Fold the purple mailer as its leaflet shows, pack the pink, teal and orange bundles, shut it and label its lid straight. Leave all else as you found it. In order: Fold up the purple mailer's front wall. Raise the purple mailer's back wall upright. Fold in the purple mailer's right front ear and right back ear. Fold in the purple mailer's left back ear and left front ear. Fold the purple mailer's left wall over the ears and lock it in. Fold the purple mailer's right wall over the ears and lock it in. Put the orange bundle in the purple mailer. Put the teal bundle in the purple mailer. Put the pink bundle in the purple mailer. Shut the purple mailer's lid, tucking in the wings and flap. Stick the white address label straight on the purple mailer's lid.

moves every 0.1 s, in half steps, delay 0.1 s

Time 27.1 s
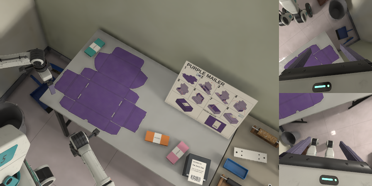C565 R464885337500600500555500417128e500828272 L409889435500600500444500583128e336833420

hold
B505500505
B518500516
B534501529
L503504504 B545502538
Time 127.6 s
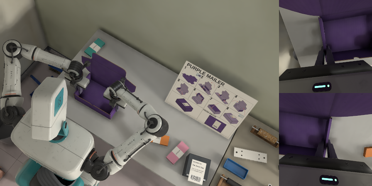C565 R501917412500600500587500451014e544822357 L449915436499600500587500450009e376837451

hold
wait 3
R501504498500500500540
R501504498500500500540
R501504498500500500540
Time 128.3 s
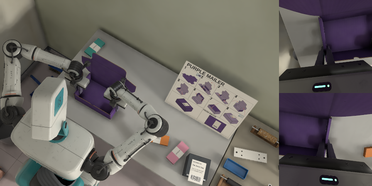C565 R501917412500600500587500450008e544822357 L449915436500600500587500450009e376837451

R500502500500500500540
R499500502500500500540
hold
R500500500
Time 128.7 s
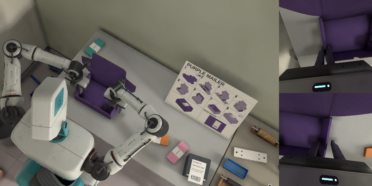C565 R501917412500600500587500450048e544822357 L449915436500600500587500450009e376837451

hold
hold
hold
R512500495499498497500
R527498486499496497500
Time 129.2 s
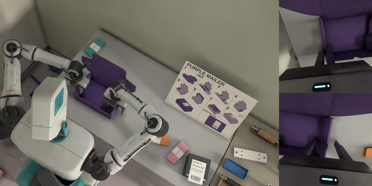C565 R501917412500600500587500450080e544822357 L449915436500600500587500450009e376837451

R533492487495490488500
R524484496490476475500
R511480510485466466500e442470550
R506480514484460464500e429472559
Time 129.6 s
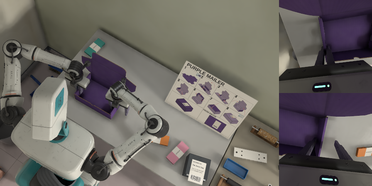C565 R507916410510599497591490459080e543821357 L449915436500600499587499450009e376837451

R504480515484458464500e429478554
R498480517488456465500e431482546
R496482518490454466500
R493484519492452467500
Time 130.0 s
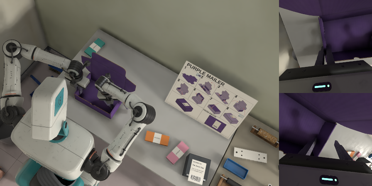C565 R507911414538592494592461492080e527815369 L449915436500600499587499451009e376837451

R493484519492450471500
R493486519493448479500
R494490517492448485500e481486498
R495494515488446492500e500486487
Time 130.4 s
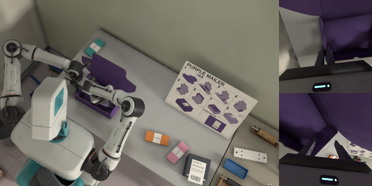C565 R505908418557581508577443528080e517813374 L449915436500600500587500451009e376837451

R497498512487450498500
R500506509488458503500
R502514505488468505500
R504518500493478505500
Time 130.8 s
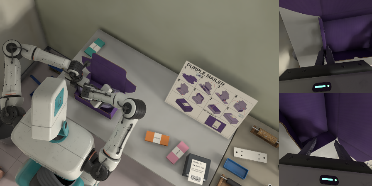C565 R504907421554581522559444559080e519811371 L449915436500600500587500451009e376837451

R508516497494482504500
R509514495495482502500
R509516495496486498500
R509522495496492498500
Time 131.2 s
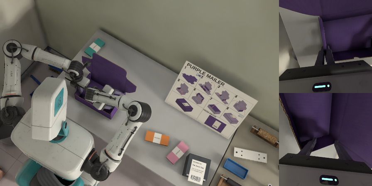C565 R504909422547584528551448569080e525812368 L449915436500600499587500451009e377837451

R509526495496494500500
R509532495
R506536496494496499500
R506534496
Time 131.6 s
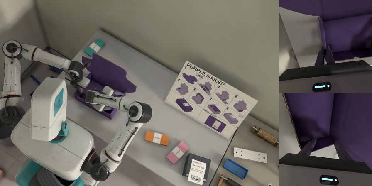C565 R504910422547583530548447570081e525813368 L449915436500600499587500451009e377837451

R505534498491498505500
R504536497
R503536499
R503538499
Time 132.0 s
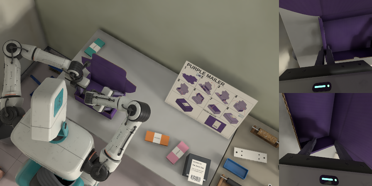C565 R504911422549581532546445569081e524813370 L449915436500600499587500451009e377837451

R503538499487498509500
hold
R501538498488498512500
hold
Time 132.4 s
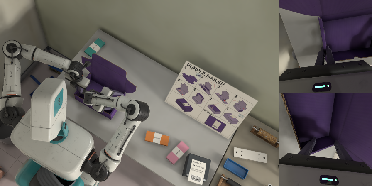C565 R504911422551580531546444569081e523813370 L449915436500600499587500451009e377837452

hold
L501502503500500500500
hold
hold
hold
L503502504
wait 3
R501538498488498512503 L503502504500500500540
L503502504500500500540
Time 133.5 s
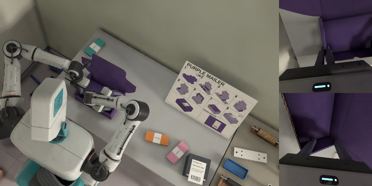C565 R504911422551580531546444569081e523813370 L449915436500600499587500451009e377837452

L503502504500500500540
L503502504500500500540
L501502503500500500536
R501536498
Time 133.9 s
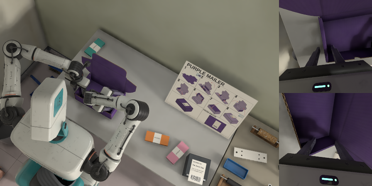C565 R504911422551580531545444569085e522813371 L450915436500600500587500451057e377837452

hold
hold
R500530496490500511500 L502494501
R498510495497512505500 L496456498499502502500
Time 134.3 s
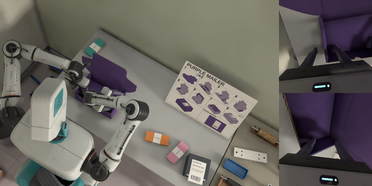C565 R504911422551580531545444569085e522813371 L449915436500600500587500451075e377837451

R496486494504520500500 L488420497
R494464495505516504500 L472414502
R491454491499504515500 L455426511
R491456491489490528500 L434450530504502497500
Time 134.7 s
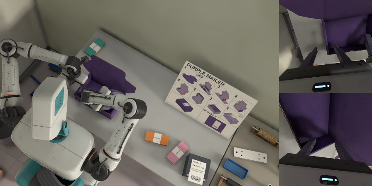C565 R503907421555579529551441562084e520811371 L446901436500600500587500450075e372832449

R494460490482478538500 L419472552504504495500
R497464488482474542500 L419488572503506493500e401524474
R510472480483476539500 L430498584507506490500
R542490458487482523500 L449502595510508489500
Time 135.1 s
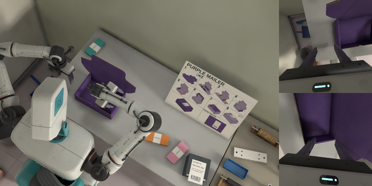C565 R502897419528593525555463575084e538813356 L430893447504600502585497448075e352834444

R573510437491488509500e565532412 L467502604509508491500
R588518429490488506500e559538402 L492502607509508491500
R590516428488484505500e553550401 L514502609510508489500
R590518428487482505500e543554403 L536502604510506489500
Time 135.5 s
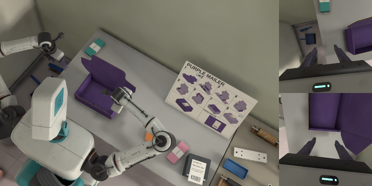C565 R516898407514597520549476584084e553821336 L422893469513599508582493443075e343840441

R590518428486482506500e530552406 L557504597511506487500
R590516428486484506500 L573510587511508487500
R590516430487484505500 L584518579512508490500
R590518430487482505500 L591528569512506490500
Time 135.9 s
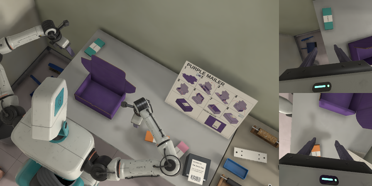C565 R536901391506599511538487591084e561834314 L433894490523597513577490437075e352841446

R587516431487482505500 L597534561512506490500
R577514437489486504500 L598536559510506489500
R564512451490488502500 L599538557511506487500
R537506474 L601540558511506487500
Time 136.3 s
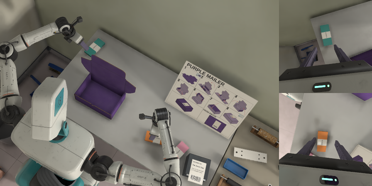C565 R555905376500600503527497596084e562845299 L452901505530594518573489433075e369844452

R513500491 L591536551510506489500
R503500499498500499500 L555522529
L521506508504500497500
L507500499
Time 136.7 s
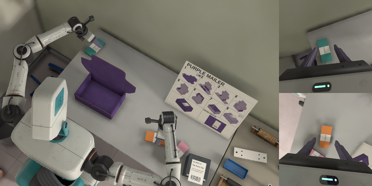C565 R560906372500600500524500597084e561847297 L469908516536591521570489429075e385850454

hold
R502500501
hold
L503500499
